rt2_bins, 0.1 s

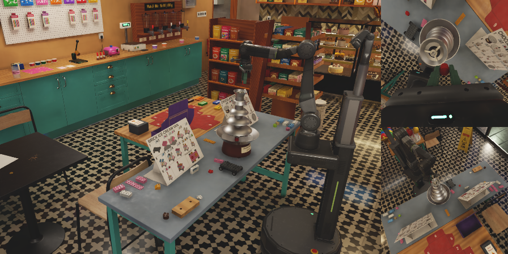R 503 -96 511, 0 -1 -100, 43 -90 1, 23. Base. Camera 239 1969 1093, 27 -87 -41, -96 -29 0

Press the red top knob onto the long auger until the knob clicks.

0 130 136 128 128 128 128 255 128 128 128
